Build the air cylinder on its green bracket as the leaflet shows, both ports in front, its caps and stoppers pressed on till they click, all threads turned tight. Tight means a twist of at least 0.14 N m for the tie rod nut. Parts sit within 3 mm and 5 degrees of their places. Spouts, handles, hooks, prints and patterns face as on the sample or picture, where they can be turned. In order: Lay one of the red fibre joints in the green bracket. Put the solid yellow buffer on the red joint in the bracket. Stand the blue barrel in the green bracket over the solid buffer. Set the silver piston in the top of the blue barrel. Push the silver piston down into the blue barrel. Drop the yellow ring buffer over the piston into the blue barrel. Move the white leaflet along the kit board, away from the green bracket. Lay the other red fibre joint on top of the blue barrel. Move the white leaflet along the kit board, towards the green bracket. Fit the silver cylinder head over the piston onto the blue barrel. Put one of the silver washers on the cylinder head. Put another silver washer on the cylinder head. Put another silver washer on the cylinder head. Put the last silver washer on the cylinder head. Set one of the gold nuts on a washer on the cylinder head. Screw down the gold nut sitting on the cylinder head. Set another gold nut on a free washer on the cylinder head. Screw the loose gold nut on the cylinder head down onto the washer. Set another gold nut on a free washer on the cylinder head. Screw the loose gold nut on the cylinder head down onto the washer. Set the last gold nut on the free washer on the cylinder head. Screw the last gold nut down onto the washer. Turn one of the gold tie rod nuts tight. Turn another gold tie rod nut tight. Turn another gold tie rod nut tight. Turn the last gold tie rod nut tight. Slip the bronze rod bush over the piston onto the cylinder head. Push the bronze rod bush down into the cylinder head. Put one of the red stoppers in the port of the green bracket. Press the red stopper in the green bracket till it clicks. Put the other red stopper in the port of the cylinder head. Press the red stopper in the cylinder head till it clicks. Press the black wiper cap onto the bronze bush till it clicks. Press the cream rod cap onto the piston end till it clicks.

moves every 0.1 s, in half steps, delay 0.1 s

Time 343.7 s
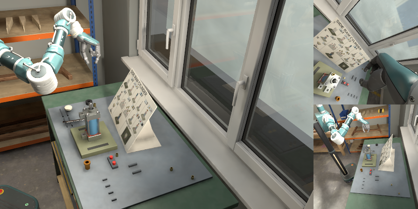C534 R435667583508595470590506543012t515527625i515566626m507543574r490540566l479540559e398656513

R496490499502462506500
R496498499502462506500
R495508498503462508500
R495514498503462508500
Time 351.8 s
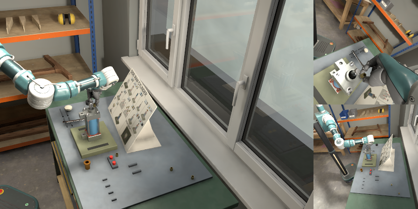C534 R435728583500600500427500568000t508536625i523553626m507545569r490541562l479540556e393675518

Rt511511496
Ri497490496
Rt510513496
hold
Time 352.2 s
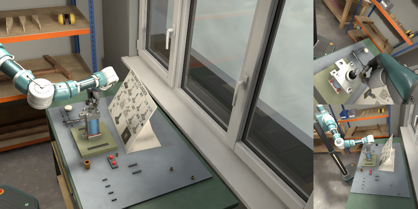C534 R435728583500600500427500568001t512534625i518556626m507545570r490541563l479540556e393675518

Rt504499500i498502500
Rt502496500i498505500
Rt501496499i499505499
Rt497497499i503503499
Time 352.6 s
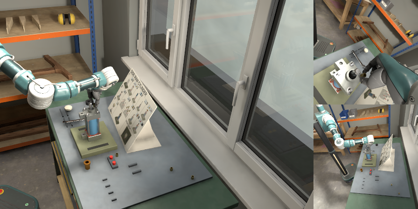C534 R435728583500600500427500568006t516531625i516559626m507545570r490541563l479540556e393675518

Rt492500500i508500500
Rt489504500i511497500
Rt490506500i509495500
Rt496508500i503493500
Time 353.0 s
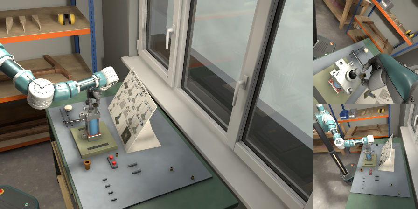C534 R435728583500600500427500568006t506531625i526559625m507545570r490541563l479540556e393675518

Rt504510499i497490498
Rt510512498i494487496
Rt511507499i495491497
hold
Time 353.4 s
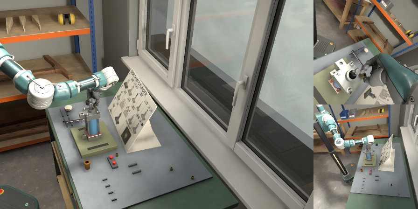C534 R435728583500600500427500568000t506539624i525552625m507545570r490541563l479540556e393675518

Rt510507499i496493497
Rt510508498
Rt510509497i496492496
Rt510510496
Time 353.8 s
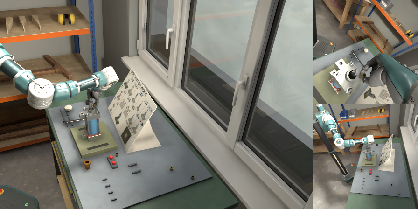C534 R435728583500600500427500568000t508536625i523554626m507545570r490541563l479540556e393675518

Rt510511496i496490495
hold
R497498499t509513496i499489496
Rt504500500i499501500
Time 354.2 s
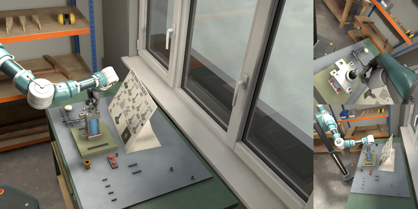C534 R435728583500600500427500568002t513533625i517556625m507545570r490541563l479540556e393675518

Rt503497500i499504500
Rt502496500i499505500
Rt498497500i501504500
Rt493499500i506501500
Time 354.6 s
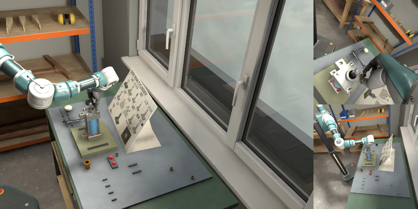C534 R435728583500600500427500568007t517530625i516560625m507545570r490541563l479540556e393675518

Rt489503500i510497500
Rt489506500i510495500
Rt494507499i506494499
Rt502509499i500492499
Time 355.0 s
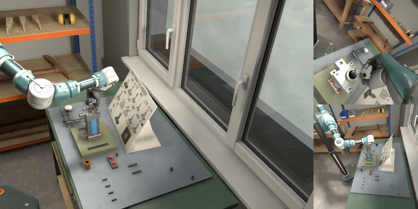C534 R435728583500600500427500568003t504533625i527558626m507545570r490541563l479540556e393675518

Rt508511498i495489497
Rt510511498i494488496
Rt510506499i495492497
Rt510506499i496493497
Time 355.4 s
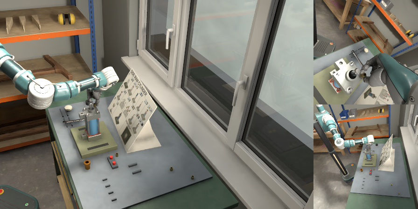C534 R435728583500600500427500568000t506539624i525552625m507545570r490541563l479540556e393675518

Rt510507498
Rt510509497i496492496
Rt510510497i496491496
Rt510511497
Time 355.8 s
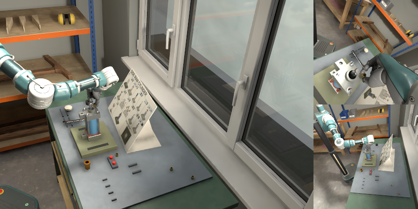C534 R435728583500600500427500568000t509536625i522555626m507545570r490541563l479540556e393675518

Rt510512496i498489496
hold
hold
Rt503498500i498502500
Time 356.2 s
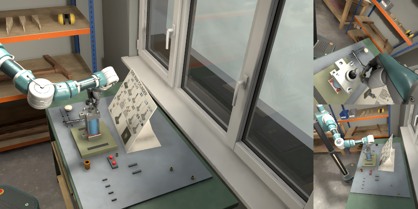C534 R435728583500600500427500568002t514534625i518556626m507545570r490541563l479540556e393675518

Rt502495500i498505500
Rt500496499
Rt496498500i504503500
Rt491501500i509499500
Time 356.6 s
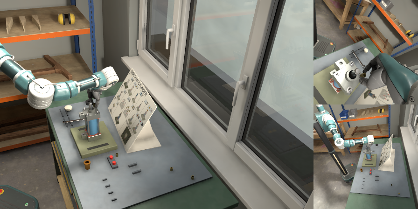C534 R435728583500600500427500568008t516530625i516561626m507545570r490541563l479540556e393675518

Rt488505500i511496500
Rt491507499i508494499
Rt498508500i502493499
Rt506510499i496490497
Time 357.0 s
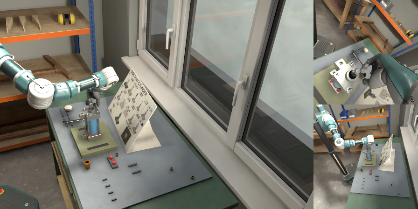C534 R435728583500600500427500568001t504535624i528556625m507545570r490541563l479540556e393675518

Rt510511498i493488496
Rt511507499i495492497
hold
Rt510507499i497492497
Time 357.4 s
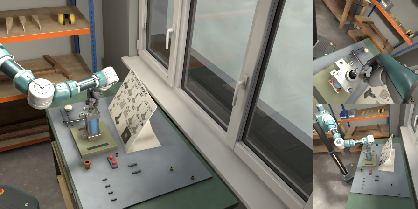C534 R435728583500600500427500568000t507537625i524553625m507545570r490541563l479540556e393675518

Rt510508498
Rt510509497i496491496
Rt510510496
Rt510511496i496490495
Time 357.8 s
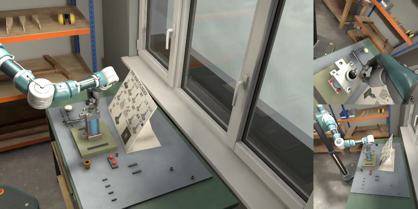C534 R435728583500600500427500568000t510535625i521555626m507545570r490541563l479540556e393675518

hold
Rt508513496
Rt503500499i499501500
Rt502497499i499504500
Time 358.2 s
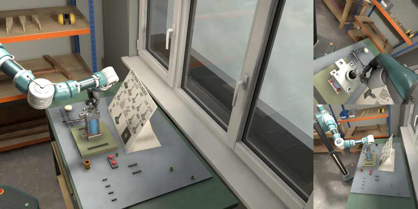C534 R435728583500600500427500568002t515533625i516556625m507545570r490541563l479540556e393675518

Rt501496500i499505500
Rt498497500i502504500
Rt493499500i507501500
R497500499t489503500i511497500
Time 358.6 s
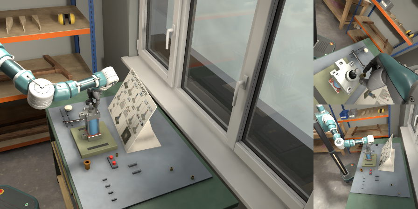C534 R435728583500600500427500568009t515530625i517561625m507545570r490541563l479540556e393675518

Rt489506500i510494500
Rt495507500i505493500
R496498499t503509499i498491498
Rt509511499i494488497
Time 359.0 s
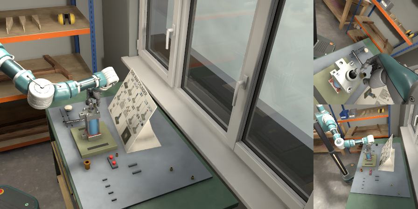C534 R435728583500600500427500568000t504535625i528555626m507545570r490541563l479540556e393675518

Rt510511498i494489496
Rt510506499i496493497
Rt510507499i496493497
Rt510508498
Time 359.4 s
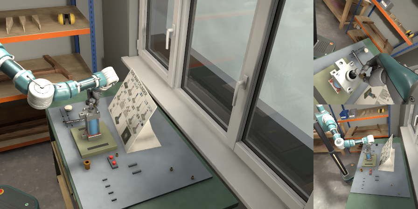C534 R435728583500600500427500568000t507537625i524553625m507545570r490541563l479540556e393675518

Rt510509497i496492496
Rt510510496
Rt510511496i496490495
hold
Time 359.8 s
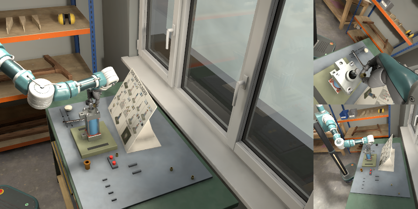C534 R435728583500600500427500568000t511535625i520555626m507545570r490541563l479540556e393675518

Rt508513496
Rt507514496
Rt503498499i499503500
Rt502495499i499506500
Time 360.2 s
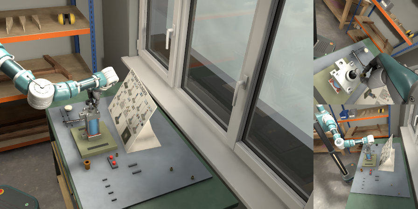C534 R435728583500600500427500568002t515533625i516556625m507545570r490541563l479540556e393675518

Rt500496500i501505500
Rt495498500i505502500
Rt490502500i509498500
Rt488506500i510495500
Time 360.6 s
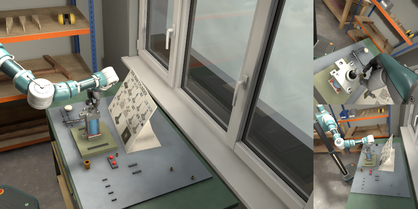C534 R435728583500600500427500568009t513529625i519561625m507545570r490541563l479540556e393675518

Rt492507500i507494500
Rt500508500i501492499
Rt507510499i495489497
Rt510511498i494488496
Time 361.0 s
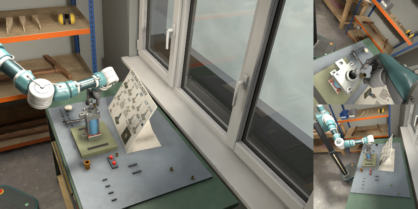C534 R435728583500600500427500568000t505537625i527553625m507545570r490541563l479540556e393675518

Rt511507499i496492498
Ri496493497
Rt510507498
Rt510508498i496492496
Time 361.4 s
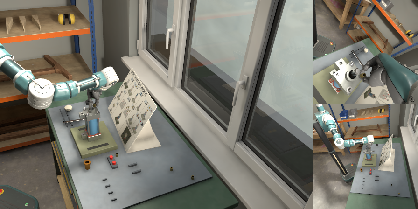C534 R435728583500600500427500568000t508537625i524553626m507545570r490541563l479540556e393675518

Rt510510497i496491496
Rt510511496
Ri497490496
hold
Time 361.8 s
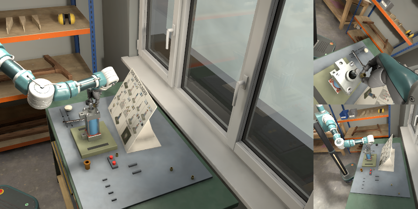C534 R435728583500600500427500568001t512534625i519556626m507545570r490541563l479540556e393675518

Rt508513496
Rt503499500i498502500
Rt502496500i498505500
Ri499505500
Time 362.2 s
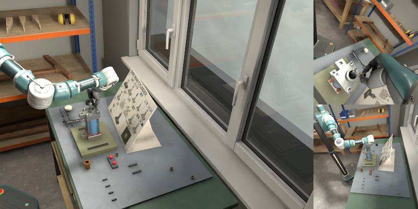C534 R435728583500600500427500568004t515532625i516558626m507545570r490541563l479540556e393675518

Rt497497500i503503500
Rt492500500i508500500
Rt488504500i511496500
Rt490506500i510495500
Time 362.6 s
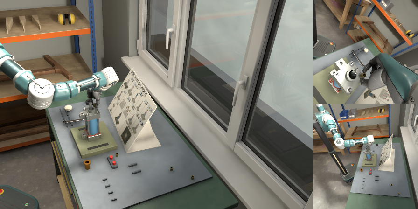C534 R435728583500600500427500568008t510529625i521561626m507545570r490541563l479540556e393675518

Rt497508499i504493499
Rt505510499i497491498
Rt510512498i494488496
Rt511507499i495491497
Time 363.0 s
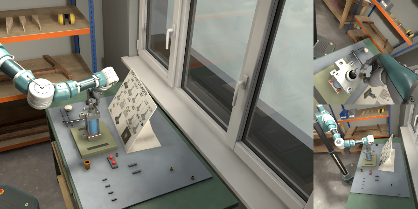C534 R435728583500600500427500568000t506538625i526552625m507545570r490541563l479540556e393675518

Ri496493497
Ri496493497
Rt510508497i496492496
Ri496491496
